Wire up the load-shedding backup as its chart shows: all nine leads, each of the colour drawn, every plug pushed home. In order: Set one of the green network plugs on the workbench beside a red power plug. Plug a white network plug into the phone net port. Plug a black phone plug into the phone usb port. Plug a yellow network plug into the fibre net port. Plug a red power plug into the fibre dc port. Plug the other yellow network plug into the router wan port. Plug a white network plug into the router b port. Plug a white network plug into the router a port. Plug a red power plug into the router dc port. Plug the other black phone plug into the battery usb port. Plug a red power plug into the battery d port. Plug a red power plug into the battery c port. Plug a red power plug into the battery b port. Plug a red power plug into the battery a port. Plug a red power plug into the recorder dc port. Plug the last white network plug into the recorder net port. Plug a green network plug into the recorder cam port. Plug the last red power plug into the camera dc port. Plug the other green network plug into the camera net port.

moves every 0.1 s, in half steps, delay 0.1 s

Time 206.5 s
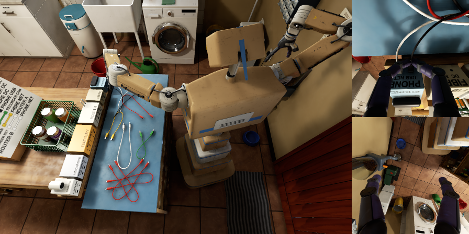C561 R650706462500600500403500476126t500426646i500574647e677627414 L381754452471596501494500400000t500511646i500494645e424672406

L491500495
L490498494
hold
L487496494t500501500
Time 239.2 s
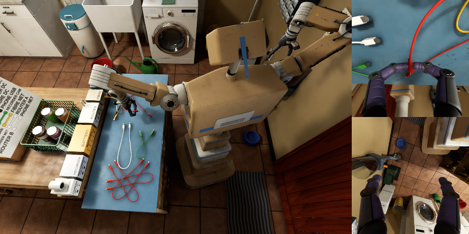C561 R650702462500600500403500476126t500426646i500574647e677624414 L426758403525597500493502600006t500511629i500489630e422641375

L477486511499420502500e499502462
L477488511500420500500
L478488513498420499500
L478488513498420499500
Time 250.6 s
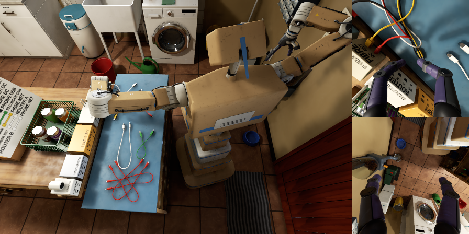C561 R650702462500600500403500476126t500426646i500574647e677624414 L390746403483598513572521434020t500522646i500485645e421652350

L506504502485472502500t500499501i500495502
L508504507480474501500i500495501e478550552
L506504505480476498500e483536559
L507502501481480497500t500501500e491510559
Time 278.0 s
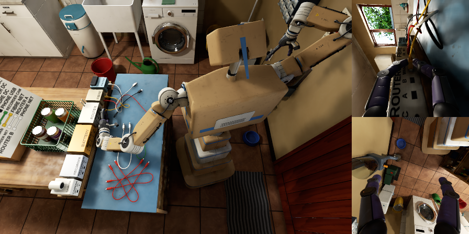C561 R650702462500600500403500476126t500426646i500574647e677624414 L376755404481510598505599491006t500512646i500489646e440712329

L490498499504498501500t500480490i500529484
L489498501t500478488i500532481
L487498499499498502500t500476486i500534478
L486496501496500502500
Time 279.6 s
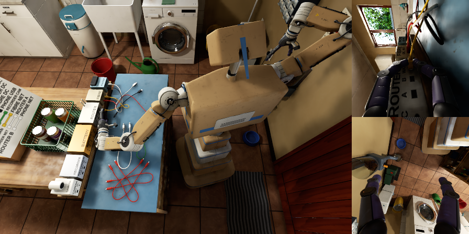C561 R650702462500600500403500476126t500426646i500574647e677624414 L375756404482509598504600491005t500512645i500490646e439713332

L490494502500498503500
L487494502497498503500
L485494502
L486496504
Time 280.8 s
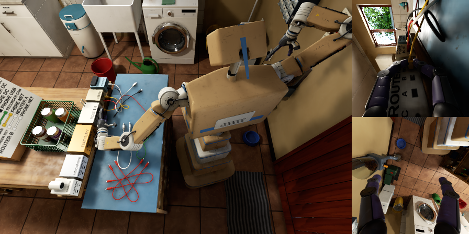C561 R650702462500600500403500476126t500426646i500574647e677624414 L373755404481510598503600491005t500512645i500490645e438713333

L493496502499498502500
hold
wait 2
L492496503
L490496502
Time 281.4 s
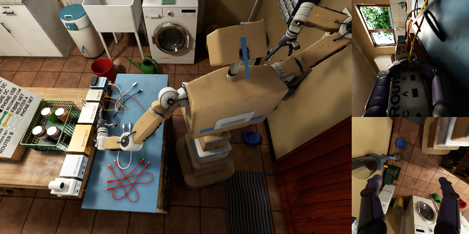C561 R650702462500600500403500476126t500426646i500574647e677624414 L373756404481511598503599490005t500512645i500490645e438713332

hold
hold
L493494502498500499500t500481491i500526486
L499492502494500498500t500493497i500510496
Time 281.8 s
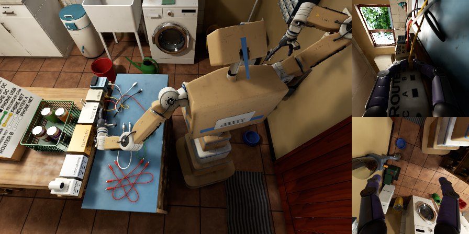C561 R651702462500600500403500476126t500426646i500574647e677624414 L373756404481511598503599490005t500512645i500490645e438713333

L499492502491500498500t500501500i500499500
L500492497487500497500t500503500i500497500
L502492491487500497500i500496500
L505490483486500498500t500501499
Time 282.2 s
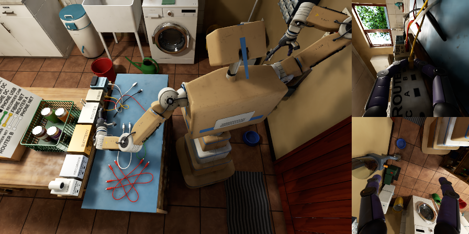C561 R650702462500600500403500476126t500426646i500574647e677624414 L373755404482517597506598483010t500516646i500489646e438710330

L508486475479502500500
L512482471469504502500
L516476479465504507500i500498500
L516472488465504509500t500500501i500497501
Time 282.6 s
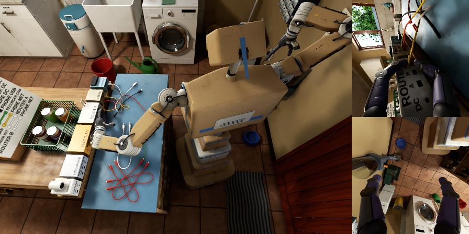C561 R650702462500600500403500476126t500426646i500574647e677624414 L375753399483533593506595468014t500517645i500486646e439703323

L517470493463502512500t500501501
L515468495460502513500
L518468495453502512500
L523468499445502511500t500501500i500498500
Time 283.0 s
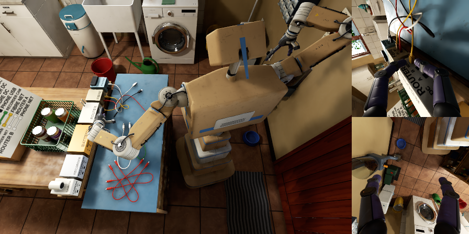C561 R650702462500600500403500476126t500426646i500574647e677624414 L378748397480556581498582443017t500517646i500484647e440690317

L526468504437500508500t500501500
L529470509427500508500t500502500i500498500
L531472514422502506500
L531474519424504508500e420454621
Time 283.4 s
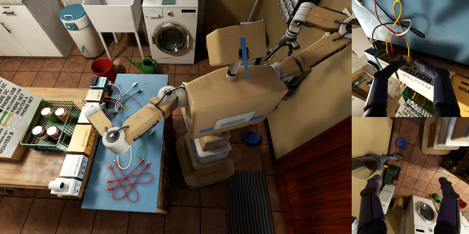C561 R650702462500600500403500476126t500426646i500574647e677624414 L383743396476585548492547412020t500519646i500482647e433673321

L534484546443522516500e434478621
L535498573469544523500
L532508584493562526500
L530510585509570524500
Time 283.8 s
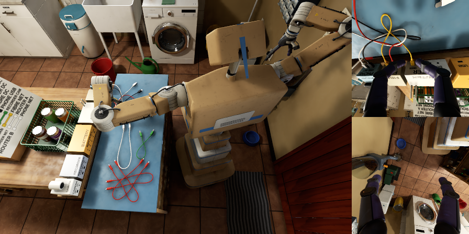C561 R650703462500600500403500476126t500426646i500574647e677624414 L389740405469594516473508404022t500520646i500481647e420667343

L529512582515572519500
L527512582518576516500
L525512581518578513500
L522510575515576510500
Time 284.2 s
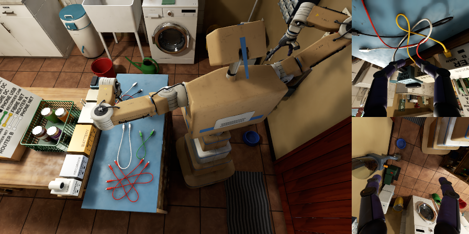C561 R650702462500600500403500476126t500426646i500574647e677625414 L395744424470587540427507432022t500520646i500481647e419668344

L522508572509578508500
L523506568502578507500
L524506561492576509500
L525506554487570512500
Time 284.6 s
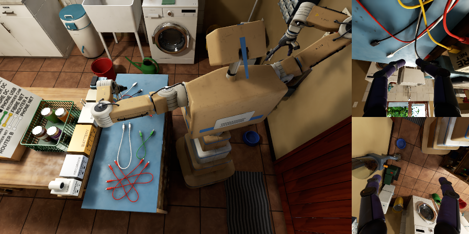C561 R650702462500600500403500476126t500426646i500574647e677625414 L400746440493583555402504482022t500520646i500481647e417671350

L526506555482572514500
L525506556478570513500e497528628
L525506556477562511500e507514644
L522502554476554509500e524488646
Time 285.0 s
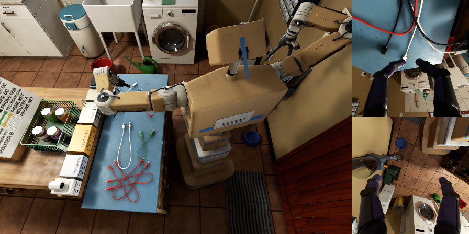C561 R650702462500600500403500476126t500426646i500574647e677624414 L406749452513589543406497535022t500520646i500481647e415678372

L517500541479540506500e531478628
L509494529485524505500e532476597
L504496514490512505500
hold
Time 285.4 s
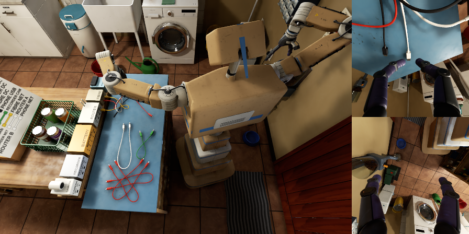C561 R650702462500600500403500476126t500426646i500574647e677625414 L409750461520595525421500562022t500520646i500481647e420675397

hold
hold
L507514501
L514532505t500501500i500499500e502508501
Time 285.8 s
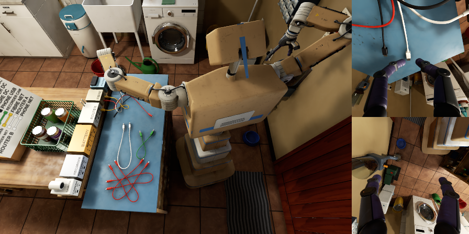C561 R650702462500600500403500476126t500426646i500574647e677625414 L409750462519595523422500563022t500520646i500481647e421674400

L522548508502498501500e500518500
L525558508
L517552507
L510538504
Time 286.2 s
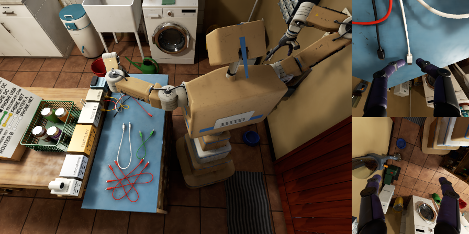C561 R650702462500600500403500476126t500426646i500574647e677625414 L413760464518596523422500563023t500520646i500481647e421678400

L504516501
hold
hold
Lt500495500i500504500
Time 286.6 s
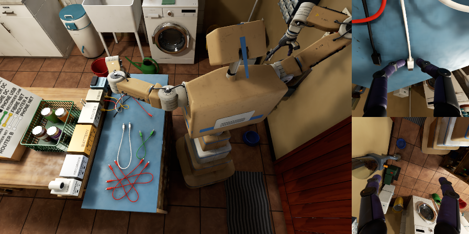C561 R650702462500600500403500476126t500426646i500574647e677625414 L414765465518595524422500562023t500520646i500481646e422681401

hold
hold
Lt500495500i500504500
Lt500495500i500504500
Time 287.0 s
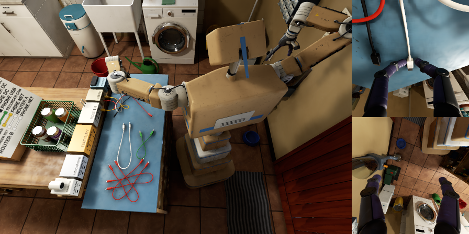C561 R650702462500600500403500476126t500426646i500574647e677625414 L414765465518595524422499562016t500517646i500484646e422681401

Lt500495500i500504500
Lt500499500i500501500
Lt500492497i500510496
Lt500485493i500520490
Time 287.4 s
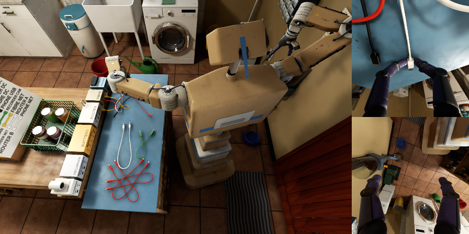C561 R650702462500600500403500476126t500426646i500574647e677625414 L414764465518595524422499562013t500516647i500486647e422681401

Lt500480490i500527486
hold
hold
L504484498497498500500t500480490i500529484
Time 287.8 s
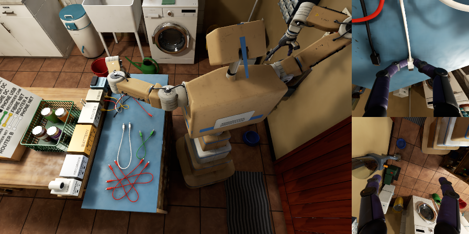C561 R650702462500600500403500476126t500426646i500574647e677625414 L414765465518595524422499562009t500513645i500488646e422681401

L509466502497494500500t500478489i500531482
L520448517500480500500t500480490i500529484
L529442525501464498500t500486494i500521490
L528444511498452496500t500489496i500517493
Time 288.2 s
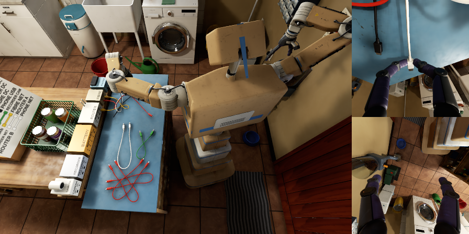C561 R650702462500600500403500476126t500426646i500574647e677625414 L417757468515596525416500554009t500513645i500488646e422678400

L516452490497446492500t500487495i500520491
L507462471496444486500t500484493i500524488e485488466
L502466459498440485500t500481491i500527486e481484452
L500468455498440485500t500479489i500530483
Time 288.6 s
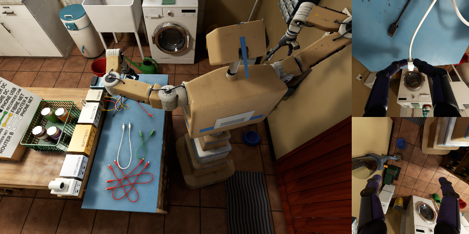C561 R650702462500600500403500476126t500426646i500574647e677625414 L419748465511595528402507517009t500513645i500488646e419676394

L500468455500438484500t500477488i500533480
L500472455500440484500t500478488
L498474451502442486500
L495474439505440486500t500480490i500530483
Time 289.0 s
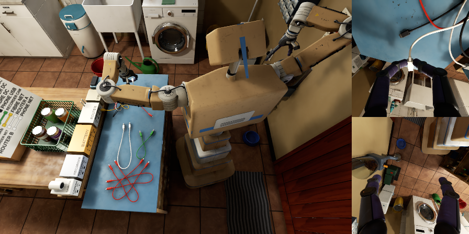C561 R650702462500600500403500476126t500426646i500574647e677625414 L419742456507594533405517472008t500513645i500488646e416674382

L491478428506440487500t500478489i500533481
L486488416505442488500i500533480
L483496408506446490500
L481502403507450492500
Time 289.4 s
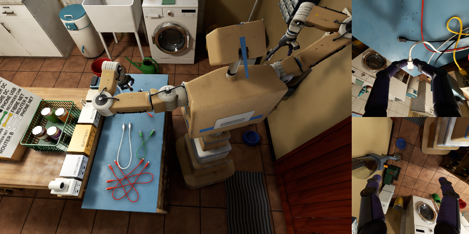C561 R650702462500600500403500476126t500426646i500574647e677625414 L416739440499592539427526436008t500513645i500487646e415673363

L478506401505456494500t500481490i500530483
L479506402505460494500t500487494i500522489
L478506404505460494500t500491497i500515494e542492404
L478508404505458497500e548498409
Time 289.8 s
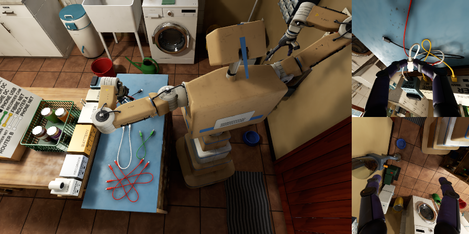C561 R650702462500600500403500476126t500426646i500574647e677625414 L411741420490591541453532418009t500513645i500487646e421671341

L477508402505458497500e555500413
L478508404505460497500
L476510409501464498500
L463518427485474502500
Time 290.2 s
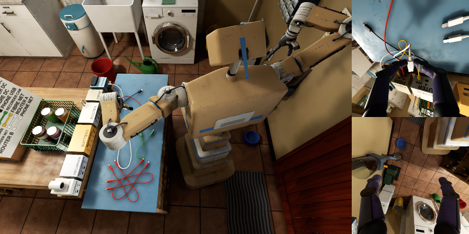C561 R650702462500600500403500476126t500426646i500574647e677625414 L406743399479589540481536409010t500514646i500487646e432670322

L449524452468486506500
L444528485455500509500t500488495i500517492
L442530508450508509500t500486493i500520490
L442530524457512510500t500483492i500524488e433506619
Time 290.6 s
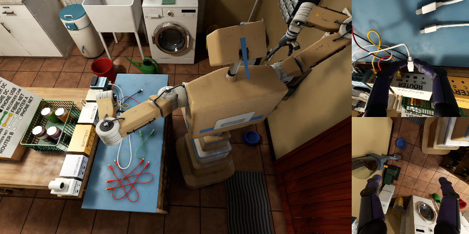C561 R650702462500600500403500476126t500426646i500574647e677625414 L395749390473595517486513402010t500514646i500488646e429667327

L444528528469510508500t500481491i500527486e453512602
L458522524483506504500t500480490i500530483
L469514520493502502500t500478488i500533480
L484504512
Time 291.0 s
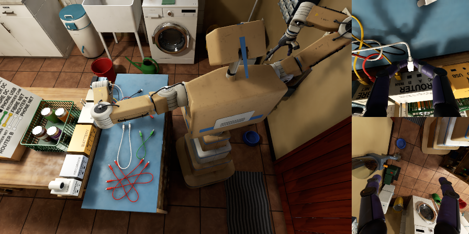C561 R650702462500600500403500476126t500426646i500574647e677625414 L383755395470596500481494402009t500513646i500488646e418669346

Lt500483492i500525487
Lt500489496i500517493
Lt500491496i500515493
hold
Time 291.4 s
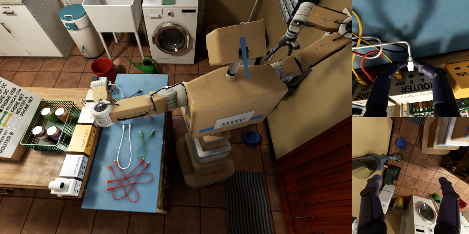C561 R650702462500600500403500476126t500426646i500574647e677625414 L382755396470595500481494402009t500514646i500488646e417671349

hold
hold
hold
hold
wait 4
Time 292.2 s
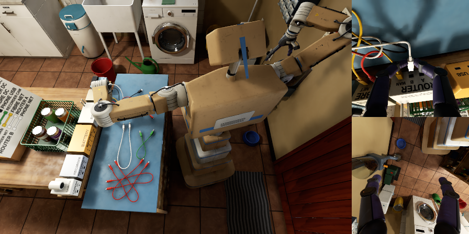C561 R650702462500600500403500476126t500426646i500574647e677624414 L382755396470595500481494402010t500514646i500488646e417671349

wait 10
Lt500489495i500514494
hold
hold
hold
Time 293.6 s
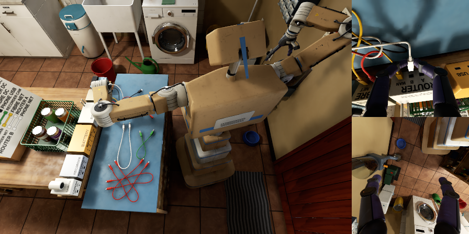C561 R650702462500600500403500476126t500426646i500574647e677624414 L382755396470595500481494402010t500514646i500488646e417671349

hold
hold
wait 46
L500494500502500501500
L497492500504500501500
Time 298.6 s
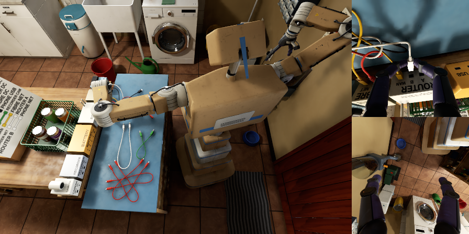C561 R650702462500600500403500476126t500426646i500574647e677624414 L382755396470595500481494402010t500514645i500487646e417671349

L494490500506498502500
L494490500506498502500
L492492501
L492496501
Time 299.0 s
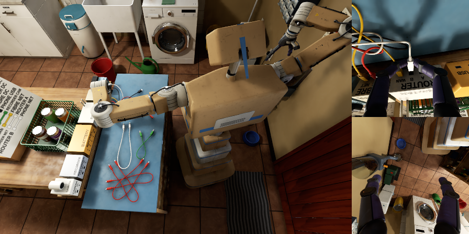C561 R650702462500600500403500476126t500426646i500574647e677624414 L381754397469595503482497402010t500514645i500487646e418670348

L492496501
L492496501
L493496499
L494498500
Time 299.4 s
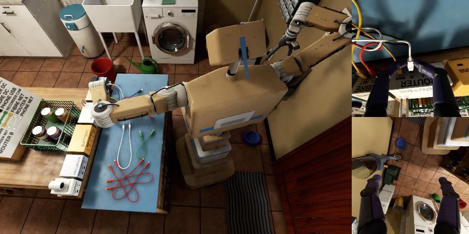C561 R650702462500600500403500476126t500426646i500574647e677624414 L378754397469595503482497402010t500514645i500487646e418670348

L494498500
L494498500
L497496500
L497496500499498502500
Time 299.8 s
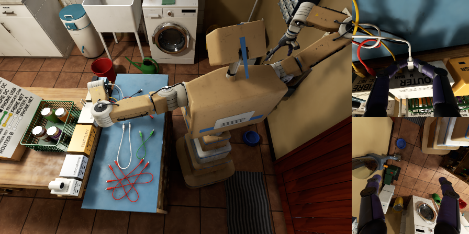C561 R650702462500600500403500476126t500426646i500574647e677624414 L377754398469595503482497402010t500514645i500487646e418670349

L497496500496498502500
L497496500496498502500
L496496499506498500500
L496496499511498499500t500489496i500516494
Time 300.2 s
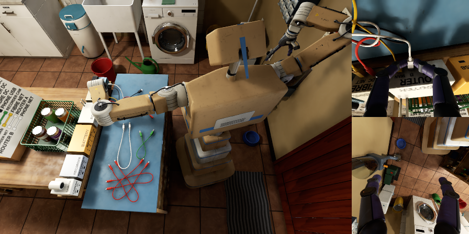C561 R650702462500600500403500476126t500426646i500574647e677624414 L376754398468595501483495402010t500514645i500487646e417671351

L496498499506498500500t500487494i500519491
L496498499497500500500t500484493i500523489
L497498500496500502500t500482491i500526486
Lt500480490i500529484
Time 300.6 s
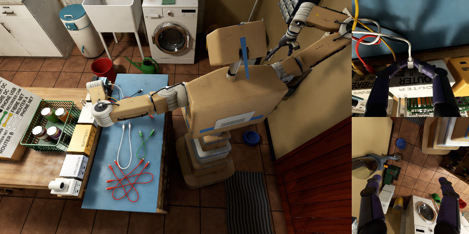C561 R650702462500600500403500476126t500426646i500574647e677624414 L375754398469595504484498401009t500513645i500488646e417671350

Lt500478488i500532481
Lt500477488
Lt500485493i500522489
L500498497t500497499i500506498
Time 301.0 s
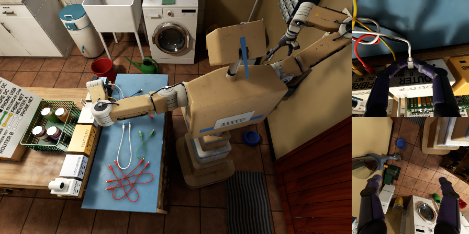C561 R650702462500600500403500476126t500426646i500574647e677624414 L375754398468595503484497401008t500513645i500488645e417671350

Lt500502500i500499500
Lt500503500i500497500
L500498497
hold
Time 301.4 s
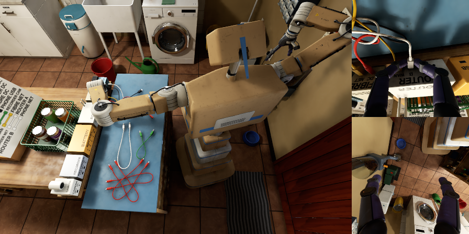C561 R650702462500600500403500476126t500426646i500574647e677624414 L375754398468595503484497401013t500516646i500487646e417671350

hold
L505496497
L513498498500498500500t500501500i500497501
L518500497503488497500t500496499i500506499
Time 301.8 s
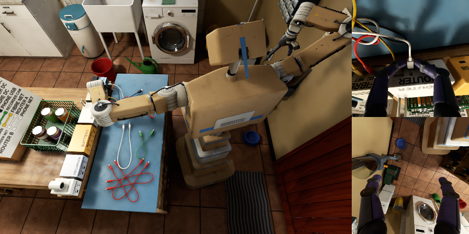C561 R650702462500600500403500476126t500426646i500574647e677624414 L375754398468595503484497401015t500517645i500485646e417671350

L521502497505480494500t500489496i500517494
L515500498504484495500t500482492i500527487
Li500521489
Lt500493498i500512495
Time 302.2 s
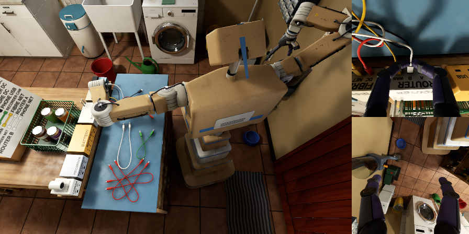C561 R650702462500600500403500476126t500426646i500574647e677624414 L378755398470595502494500400001t500510643i500493643e417671350

Lt500495499i500508497
Lt500489496i500516492
Lt500487494i500519490
L502496501t500488495i500518491
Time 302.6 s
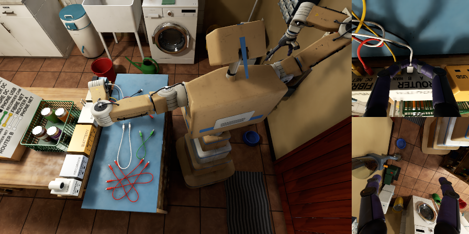C561 R650702462500600500403500476126t500426646i500574647e677625414 L378755398471596502494500400001t500509644i500492644e417671350

L500496503t500489495i500517492
Lt500490496i500516493
Lt500491496i500514493
L500498500i500513494
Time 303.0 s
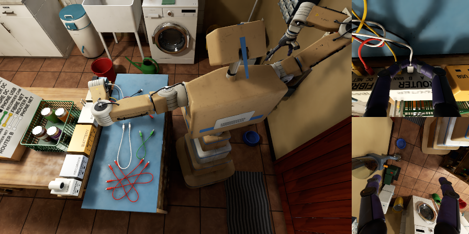C561 R650702462500600500403500476126t500426646i500574647e677625414 L378754398471596502494500400000t500510644i500493644e417671350

Lt500493497i500511495
Lt500494498i500510496
L498498499t500495498i500508497
L496498499t500495498
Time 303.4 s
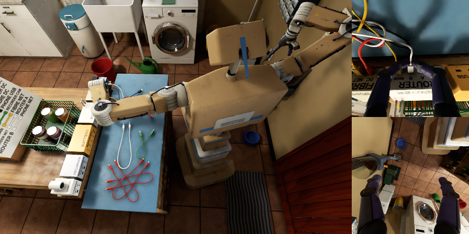C561 R650702462500600500403500476126t500426646i500574647e677624414 L378755398471596502494500400001t500510645i500492645e417671351

L494496498t500496499i500506498
L493494499i500505498
L493494499t500497499i500504499
L493494502t500498499i500503499
